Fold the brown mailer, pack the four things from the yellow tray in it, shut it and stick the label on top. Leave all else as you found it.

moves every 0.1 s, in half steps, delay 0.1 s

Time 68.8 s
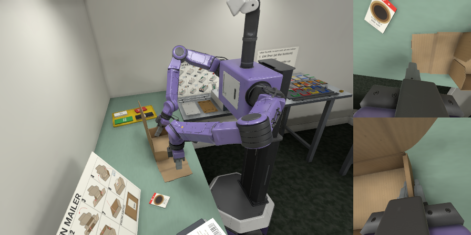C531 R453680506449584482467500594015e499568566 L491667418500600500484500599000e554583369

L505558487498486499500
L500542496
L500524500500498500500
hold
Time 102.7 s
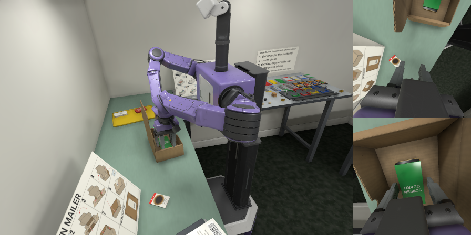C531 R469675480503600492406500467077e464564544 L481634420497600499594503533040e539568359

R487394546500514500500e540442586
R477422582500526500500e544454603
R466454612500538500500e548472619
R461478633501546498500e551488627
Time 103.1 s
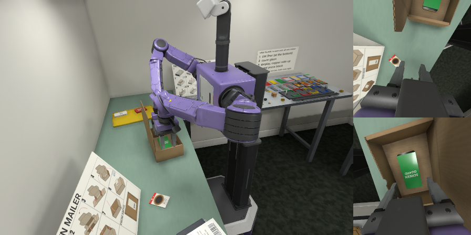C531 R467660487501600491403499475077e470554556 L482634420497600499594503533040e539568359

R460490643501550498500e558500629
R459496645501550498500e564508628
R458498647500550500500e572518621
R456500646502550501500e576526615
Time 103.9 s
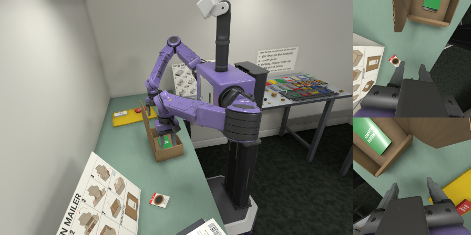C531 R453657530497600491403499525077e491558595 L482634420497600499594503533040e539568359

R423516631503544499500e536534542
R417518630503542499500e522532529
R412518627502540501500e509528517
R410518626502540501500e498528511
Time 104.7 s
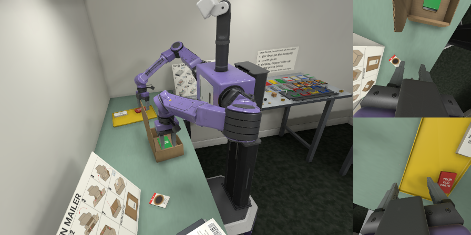C531 R426662569494600493424500565077e497569605 L482634420497600499594503533040e539568359

R409518623502538501500
R419516610502534501500
R433514590502530501500
R451510564502520501500
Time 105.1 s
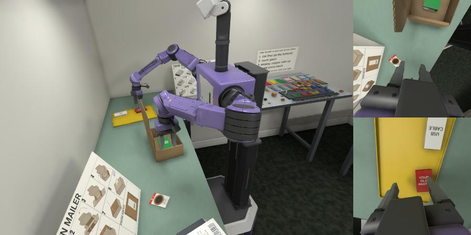C531 R411666590493600495441500581077e490572601 L481634420497600499594503533040e539568359

hold
hold
R497500505
hold
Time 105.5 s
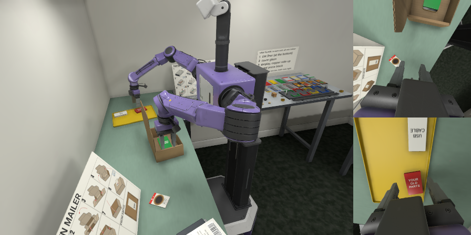C531 R406667596493600495446500584077e485574598 L481634420497600499594503533040e539568359

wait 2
R501520503500502500487
R501542505
R501562505
R501570505
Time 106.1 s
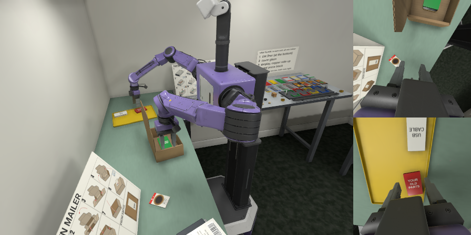C531 R406668596492600496447500585064e485575598 L482634420497600499594503533040e539568359

R501568503
R501560503e485534494
R502540501
R500522500
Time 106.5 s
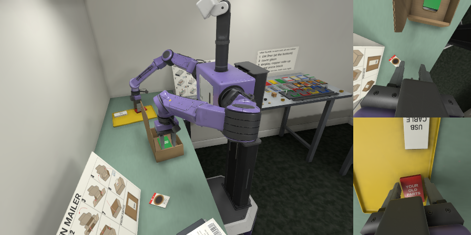C531 R406679597493600496447500585064e481580596 L481634420497600499594503533040e539568359

hold
hold
hold
R500500500500500500497
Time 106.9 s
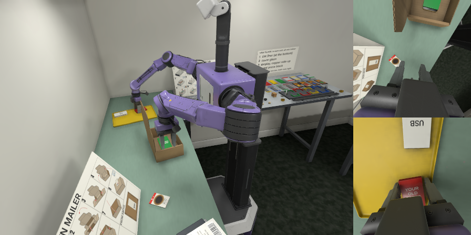C531 R406682597492600496447500585064e481582596 L482634420497600499594503533040e539568359

hold
R500500500500500500497
hold
R500500500500500500497
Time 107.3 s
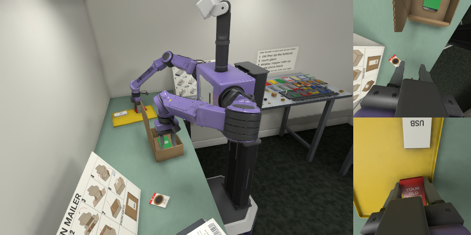C531 R406682597493600496447500585058e481582596 L482634420497600499594503533040e539568359

hold
R500496500500500500497
R500480500
R502458497
R511428485500500500497
R524408470500496500500
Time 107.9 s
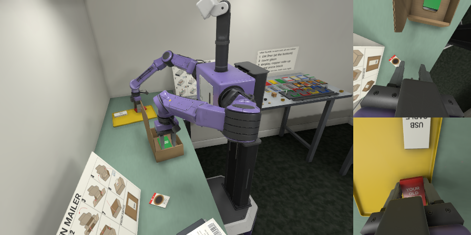C531 R406680597493600496447500585057e482580596 L481634420497600499594503533040e539568359

R543418442500484500500
R562438418500472500500e559464534
R578462399500464500500e557476533
R584472389500462500500e551480528
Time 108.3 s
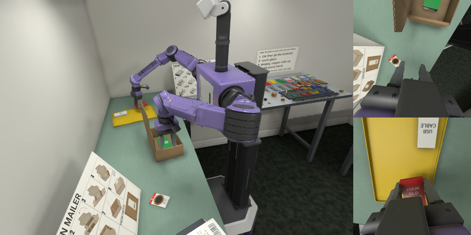C531 R412667590492600495442499581057e489573601 L482634420497600499594503533040e539568359

R587478384499460497500e542480520
R589480381499462497500e532480512
R589480381499462497500
R591480382500462500500
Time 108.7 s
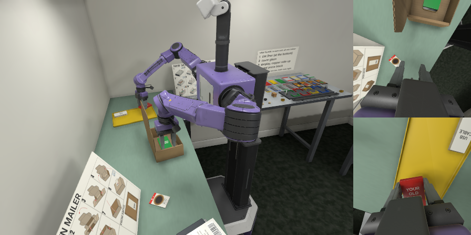C531 R425663572494600494426499567057e497569605 L481634420497600499594503533040e539568359

R591480382500462500500e508470491
R591480382500462500500e499470486
R585482379499460497500e485470477
R582484376499460497500e471468467
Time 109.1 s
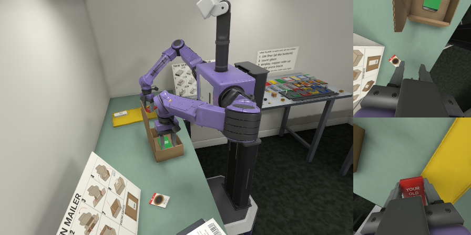C531 R439660553494600493414499551057e499565604 L482634420497600499594503533040e539568359

R575488372499458497500e456466453
R570490369498458499500e444464437
R563494365498456499500e434464422
R556496361498456499500e428466409
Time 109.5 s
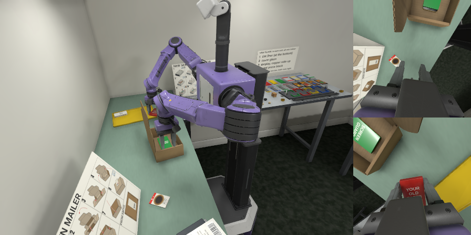C531 R451658534497600493405499530057e493559597 L481634420497600499594503533040e539568359

R553498359498456499500e425472395
R549500357498456499500e427478387
R547500356498454499500e431486381
R546502355498454499500e438496377
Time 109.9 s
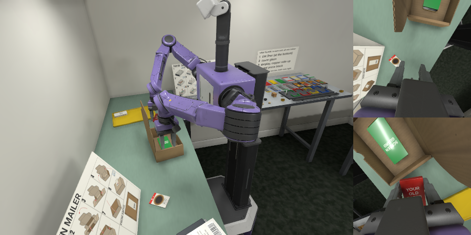C531 R458657515498600492400499510057e481553581 L481634420497600499594503533040e539568359

R546502355498454499500
R546504358497456498500
R544522370497460498500
R536548391497466498500e460538391
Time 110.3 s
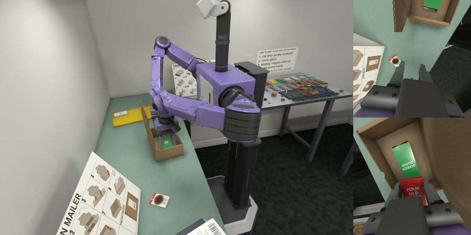C531 R466657490500600493402499482057e472552561 L481634420497600499594503533040e539568359

R525580426498476499500e461554408
R513600459e465562429
R506592482
R501572494
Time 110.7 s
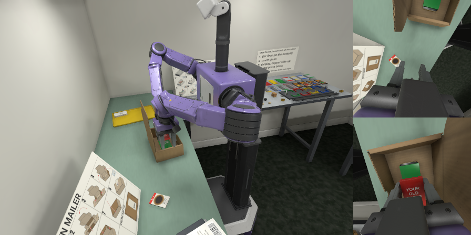C531 R470667476502600493406500467057e467559545 L482634420497600499594503533040e539568359

R501552498
R501536498
R503524499
hold
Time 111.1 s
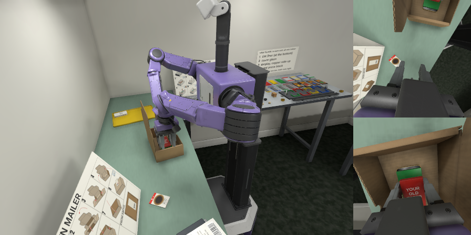C531 R471678476503600492406500467057e464564540 L482634420497600499594503533040e539568359

R500504500
hold
hold
R500504500500500500512
hold
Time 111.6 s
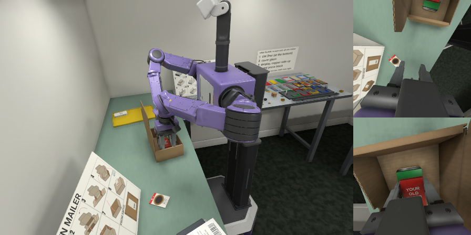C531 R471678476502600492406500467057e464565539 L482634420497600499594503533040e539568359

hold
hold
R502492501
R500474500
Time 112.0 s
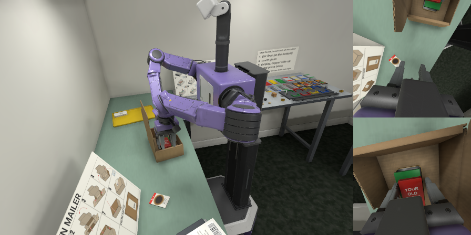C531 R471679475503600492406500467069e464565539 L482634420497600499594503533040e539568359

R500440500
R499404502e519452546
R495392520498506499500
R485404549496516500500
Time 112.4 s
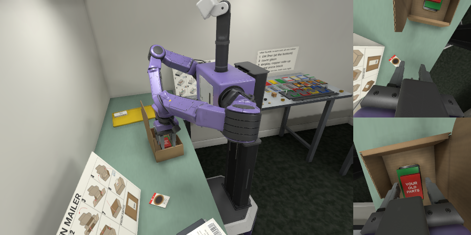C531 R471669476502600492406499467069e466560543 L481634420497600499594503533040e539568359

R474432584494528499500
R464462613493536500500e542478634
R459482629491542499500e549496645
R457494637491544499500e557510647
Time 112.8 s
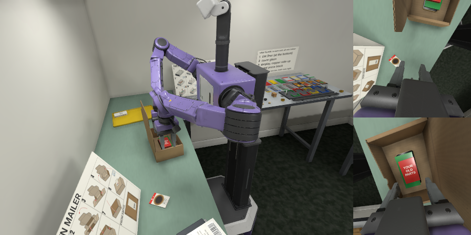C531 R466658489501599488402498481069e471553560 L482634420497600499594503533040e539568359

R457496640491544499500e569520647
R457498640493544500500e580532644
R457498640493544500500e592546640
R457500640491546499500e601560632
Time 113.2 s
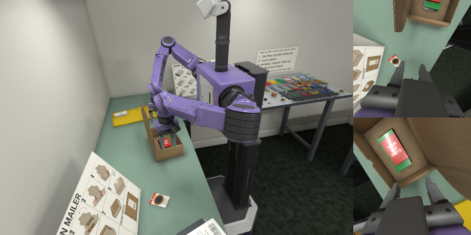C531 R459657511497598483400498505069e481556584 L481634420497600499594503533040e539568359

R451500638491546499500e606572620
R444502634491546499500e601578601
R432506627493544500500e584572575
R421510618493544500500e553526536
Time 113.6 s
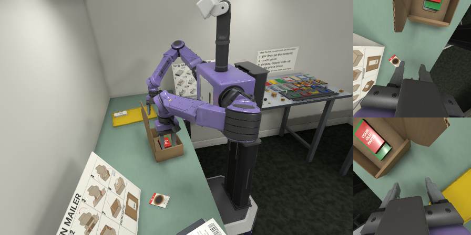C531 R450656533492597478405499530069e498566604 L482634420497600499594503533040e539568359

R406512609494542503500e518480501
R392512601494542506500e491466483
R381512592495540509500
R373514586495540509500
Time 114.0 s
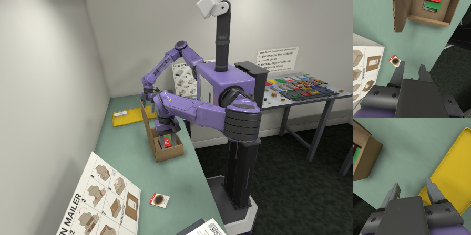C531 R435658549486596477414500551069e504568608 L482634420497600499594503533040e539568359

R369514581495538509500
R367516580493538508500
R367516577493538508500
R368514575493538508500
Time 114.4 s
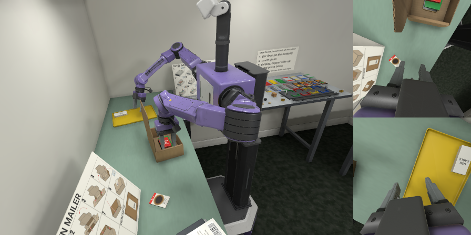C531 R415660562477595477427499568069e497570605 L482634420497600499594503533040e539568359

R368514575495538509500
R368514575494538510500
R368516575494538510500
R370516575494538510500
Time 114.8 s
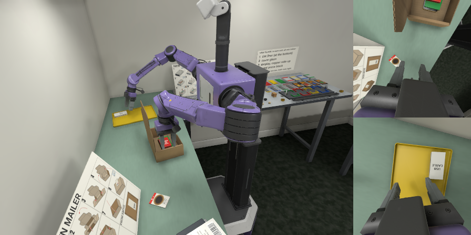C531 R396662573470593479440499580069e486573598 L482634420497600499594503533040e539568359

R384514567495534509500
R406512554496528507500
R435508536497520505500
R463504520
